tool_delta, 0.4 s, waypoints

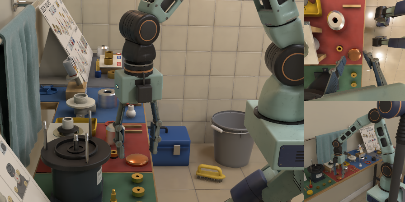R -18 481 962, 0 100 0, 95 -1 32, 66. Base. Camera 521, 1 36 93, 100 -3 0

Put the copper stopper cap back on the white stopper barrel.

R500500519
